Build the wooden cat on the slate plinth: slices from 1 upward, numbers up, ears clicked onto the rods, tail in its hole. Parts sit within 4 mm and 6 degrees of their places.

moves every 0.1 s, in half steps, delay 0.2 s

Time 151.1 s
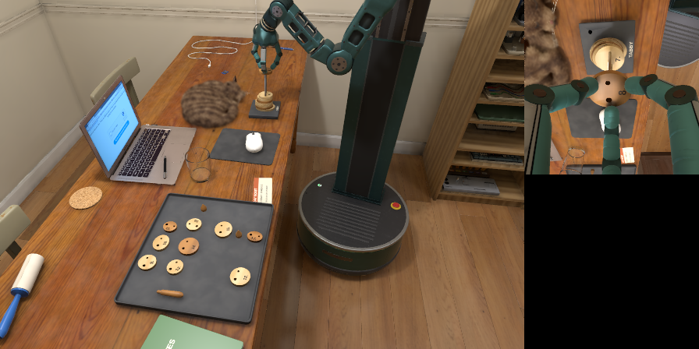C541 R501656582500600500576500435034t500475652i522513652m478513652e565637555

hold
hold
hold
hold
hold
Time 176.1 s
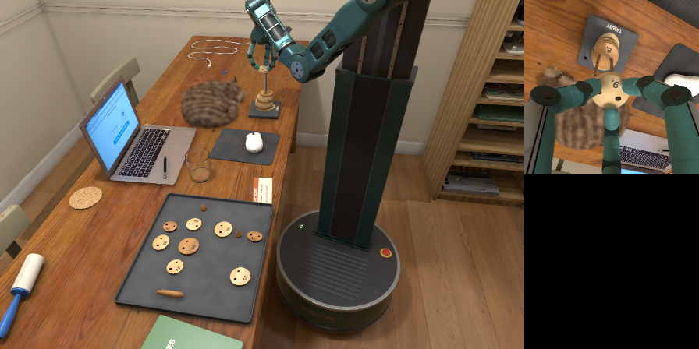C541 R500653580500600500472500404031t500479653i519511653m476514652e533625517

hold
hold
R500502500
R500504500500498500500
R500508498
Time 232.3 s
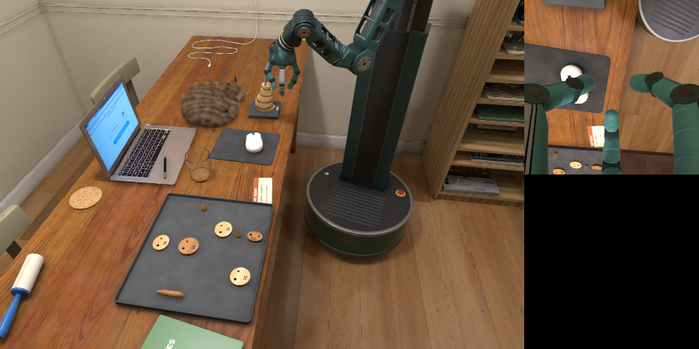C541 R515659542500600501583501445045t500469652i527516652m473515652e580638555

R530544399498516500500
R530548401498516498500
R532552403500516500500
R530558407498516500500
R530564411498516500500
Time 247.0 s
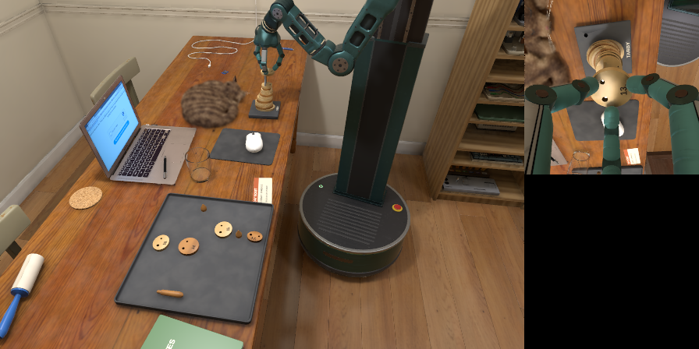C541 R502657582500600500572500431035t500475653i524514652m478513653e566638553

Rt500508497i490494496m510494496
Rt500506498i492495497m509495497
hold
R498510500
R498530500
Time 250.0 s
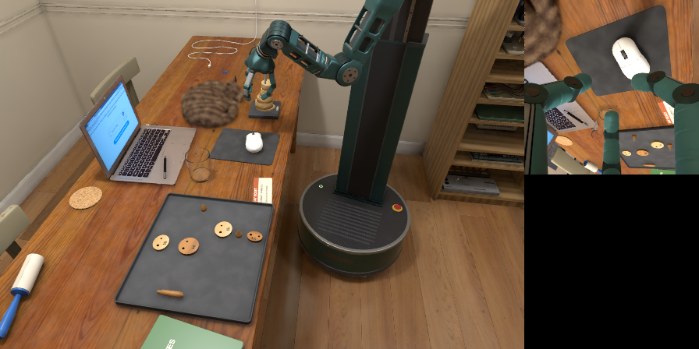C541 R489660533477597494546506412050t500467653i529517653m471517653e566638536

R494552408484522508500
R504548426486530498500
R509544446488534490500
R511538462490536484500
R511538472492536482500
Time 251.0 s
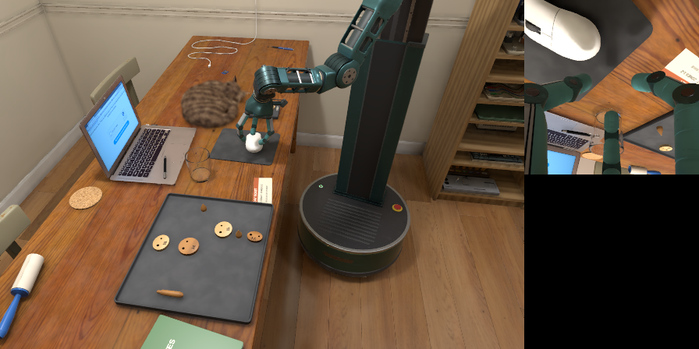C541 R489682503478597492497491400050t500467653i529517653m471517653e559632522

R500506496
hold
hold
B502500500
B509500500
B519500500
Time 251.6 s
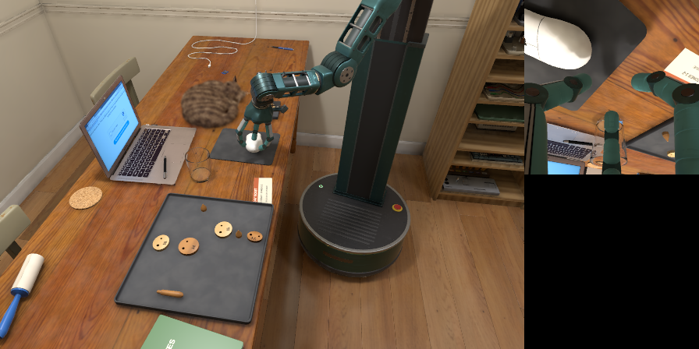C541 R489685502480598493492491401050t500467653i529517653m471517653e557630521

B529500500
B538500500
B547500499
B555500499
B562500499
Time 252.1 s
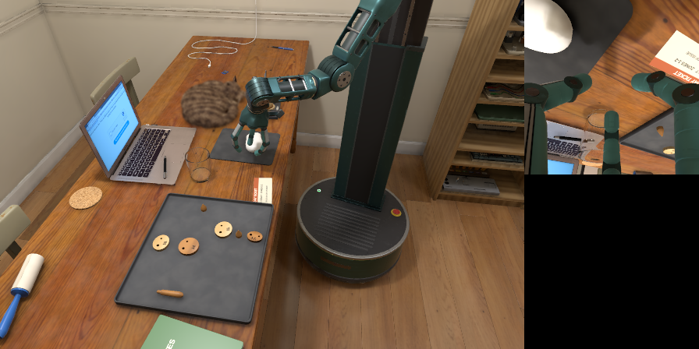C541 R485685492480598493492491401050t500467653i529517653m471517653e552630511

B567500500
B571500499
B573500499
B574500499
B573500499
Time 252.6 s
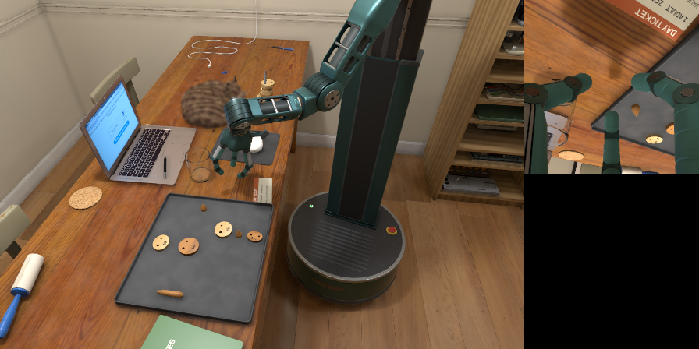C541 R472685464480598493492491401050t500467653i529517653m471517653e539630482

B571500499
B567500499
B562500500
B556500500
B549500499
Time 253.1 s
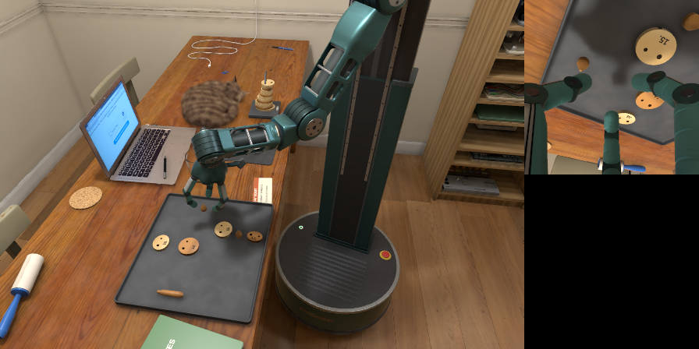C541 R456685430480598493491491401050t500467653i529517653m471517653e524630449

B540500499
B531500500
B521500500
B510500500
hold
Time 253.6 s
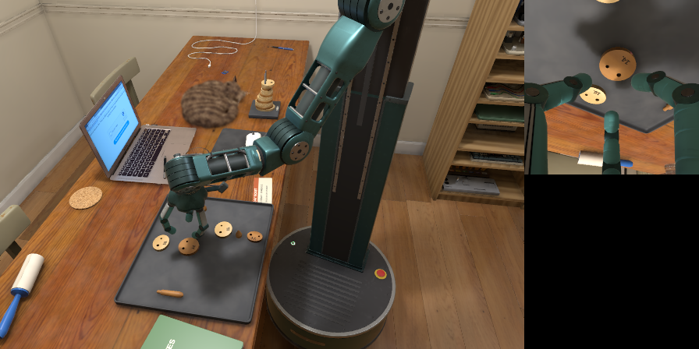C541 R446685409481598493491491401050t500467653i529517653m471517653e514630428

hold
R500506504502500494500 B500500500
R498518500504500488500
R496528498508500480500
R498532502509500476500
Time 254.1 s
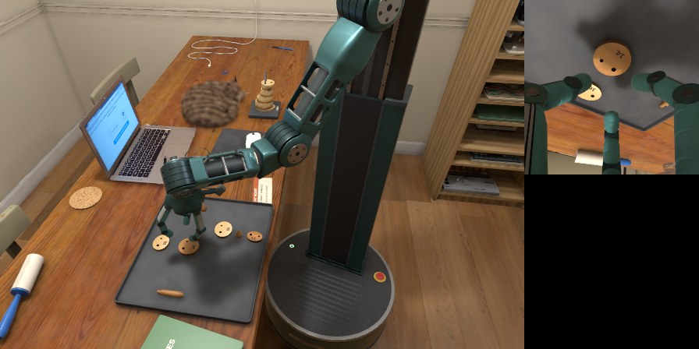C541 R446685408482598493491492401050t500467653i529517653m471517653e512630425

R498526504508502480500
R500518504506502486500
R502508502504500492500
hold
hold
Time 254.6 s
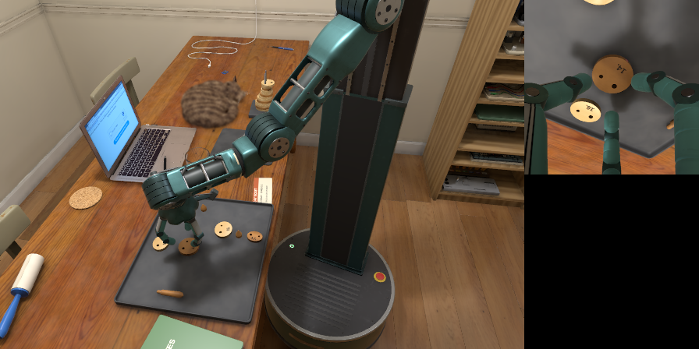C541 R445692408498600499490499401050t500467653i529517653m471517653e502621421

hold
R502510498
R504520498
R504528498
R502528498
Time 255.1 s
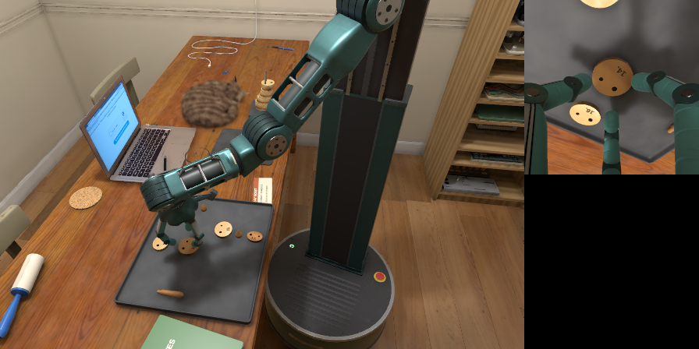C541 R446693408500600500490500401050t500467653i529517653m471517653e501620420

R502522498
R500514500
R500508500
R500504500
hold
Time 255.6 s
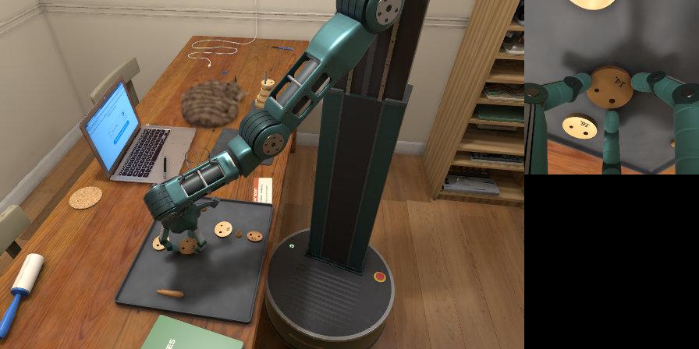C541 R446699407500600500490500400050t500467653i529517653m471517653e499618419

hold
Rt500501500i497499500m503498500
Ri496497500m505497500
hold
Ri499500500m501499500
Rt500505499i495497498m505497498
Rt500509497i491495496m509495496
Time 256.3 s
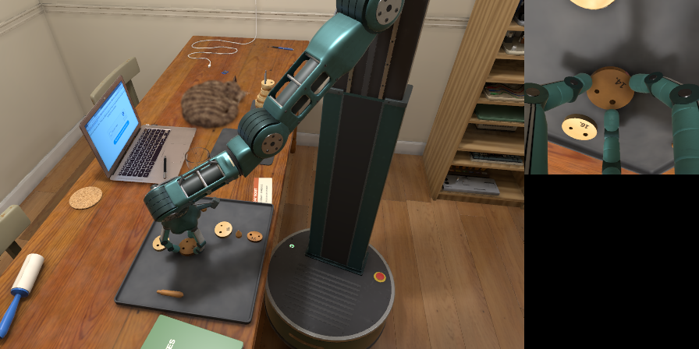C541 R446699407500600500490500401046t500467653i526515653m474515653e499617418

Rt500509497i490494496m510494496
Rt500507498i490494497m510494497
Rt500507498i490494496m510494496
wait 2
R500498500
R500490500
R500472502
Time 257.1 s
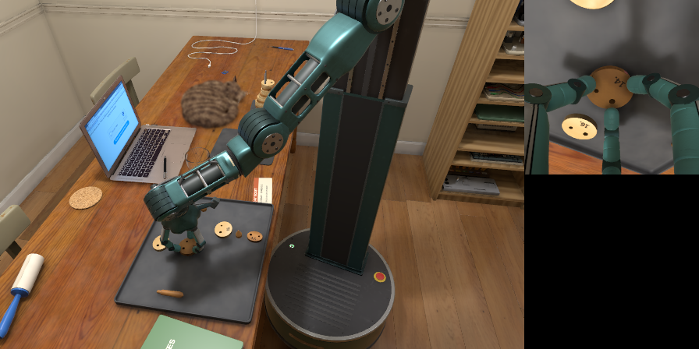C541 R446699407500600500490500401040t500472652i524514652m476514652e499617419

R500452504500498500500
R498434510498492502500
R496426514498484504500
R490436518498474504500
R482452514498466506500
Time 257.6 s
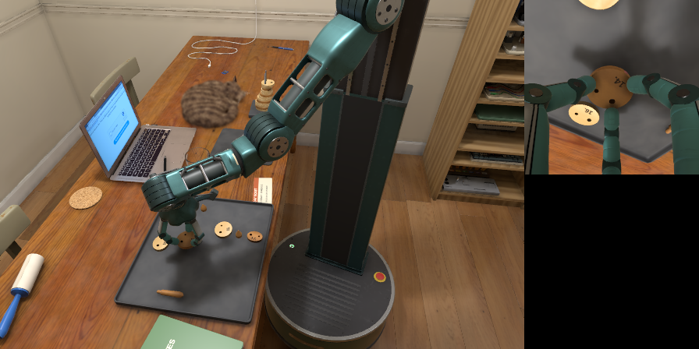C541 R446691408499600500492500400040t500472652i524514652m476514652e503622421

R474462515498460508500
R470464517500460510500
R464464521500462510500
R459464523500462510500
R455464529500462510500
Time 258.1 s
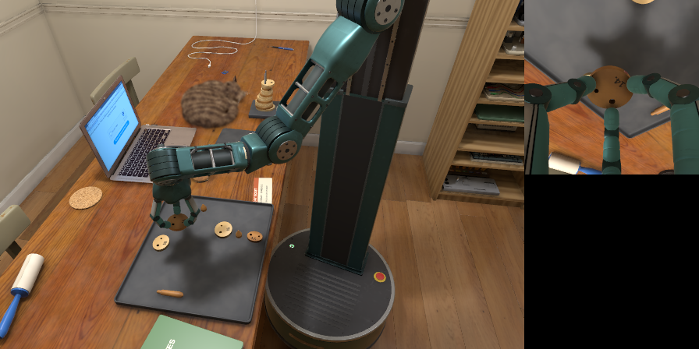C541 R441678412494600497521498402040t500472652i524514652m476514652e508627425

R451462539502462510500
R449458557504466510500
R452454575504470510500
R466454591504482508500
R484458600504494504500
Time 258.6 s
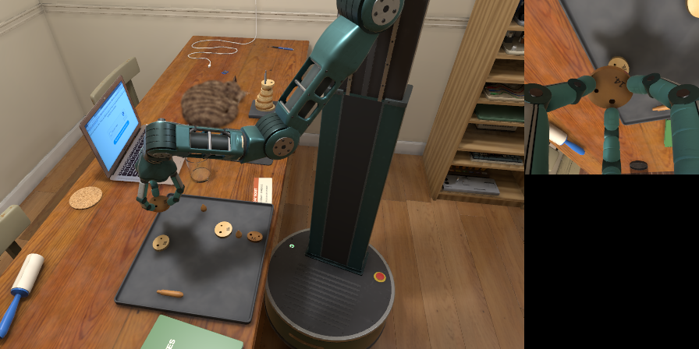C541 R429668421487599495552503415040t500472652i524514652m476514652e506628431

R506464604504508500500
R526470603502518496500
R544474601502524494500
R556478599500528492500
R564480593500530492500
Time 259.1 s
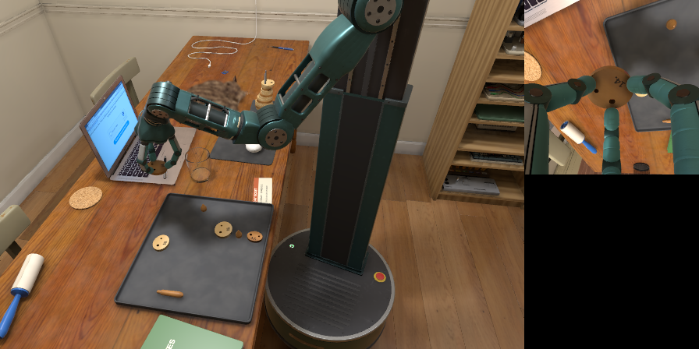C541 R427658446485599498554506416040t500472652i524514652m476514652e505629441

R566480590500530492500
R568482588500528492500
R568484590500526492500
R564486595502520492500
R558488597502516494500
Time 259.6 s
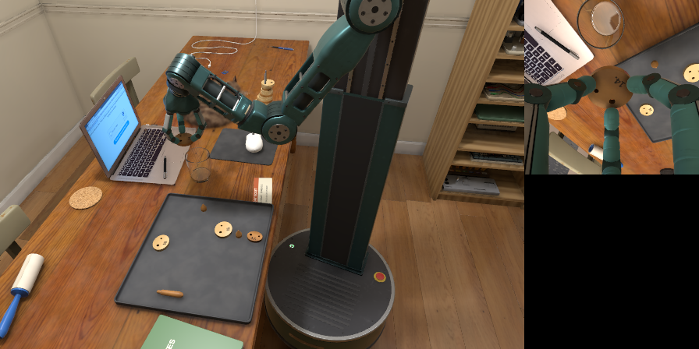C541 R443652470491600500532503405040t500472652i524514652m476514652e509632450

R552490601
R548490603502504498500
R544492607502500498500
R544494607502498498500
R548496603
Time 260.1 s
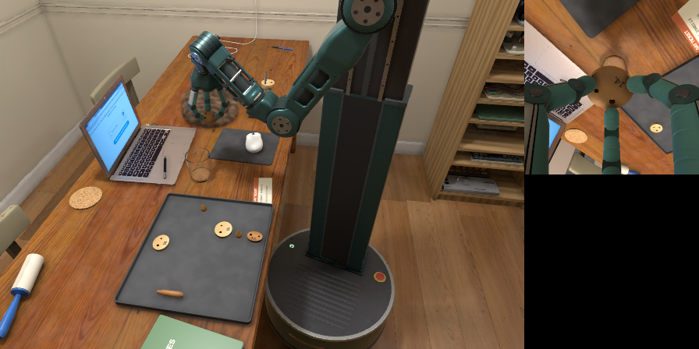C541 R458650495494600501520502402040t500472652i524514652m476514652e514633461

R554498599502502498500
R562502595502510496500
R568504592500516496500
R568508590498522496500
R562510587498526496500
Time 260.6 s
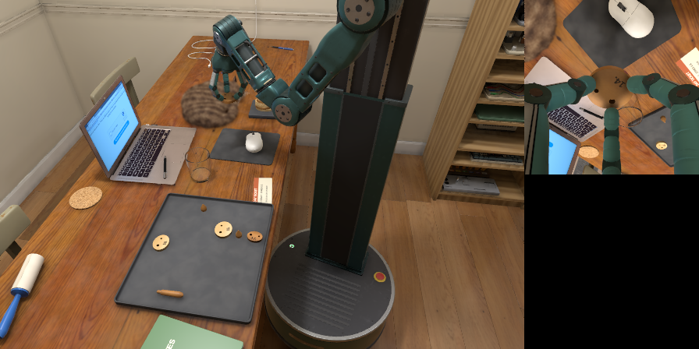C541 R472649521497600502519502402039t500472652i524514652m476514652e519633473

R548514571498518496500
R531512551500508498500
R515506526
R504502508
hold
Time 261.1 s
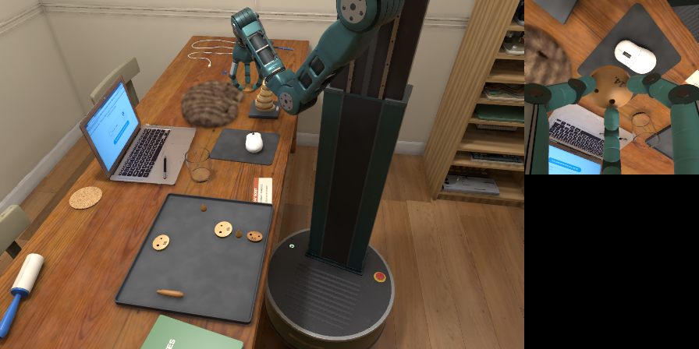C541 R486652541499600499503499400039t500472652i524514652m476514652e523631482

hold
B496500500
B484500500
B468500500
B454500500
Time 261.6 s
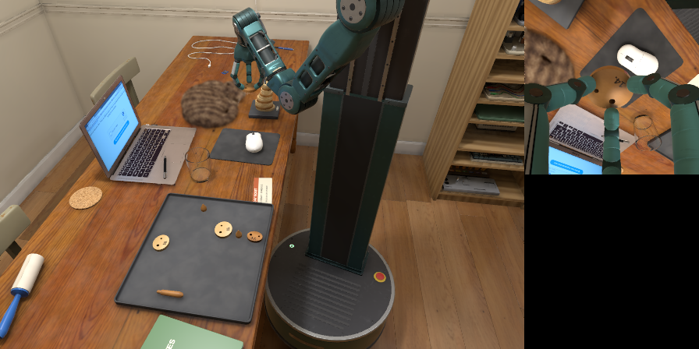C541 R486652542500600500503500400039t500472652i524514652m476514652e523631483

R506500512498502500500 B446500499
R504500508 B446500499
B453500500
B467500500
B484500500
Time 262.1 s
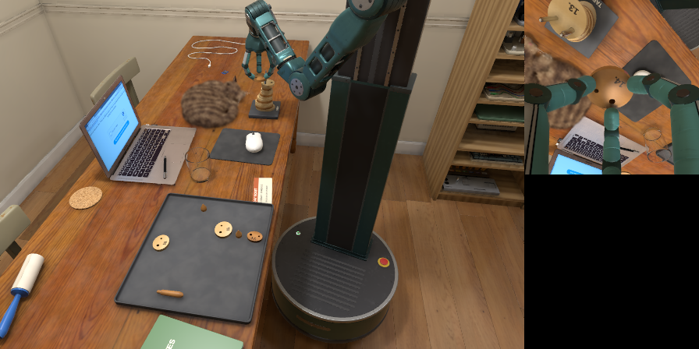C541 R496652563500600500502500400039t500472652i524514652m476514652e532630503

hold
hold
hold
hold
hold
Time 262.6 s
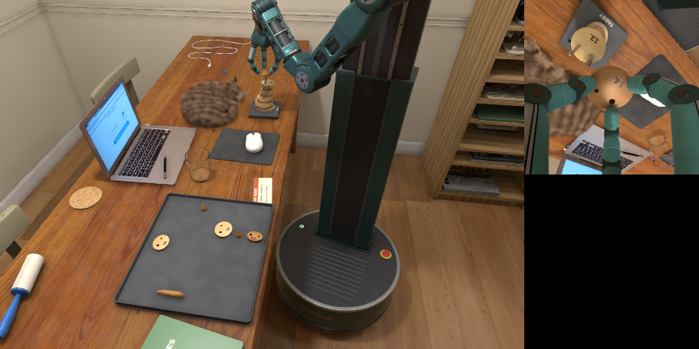C541 R499652570500600500502500400039t500472652i524514652m476514652e536630511

hold
hold
hold
R507500524
R515504552
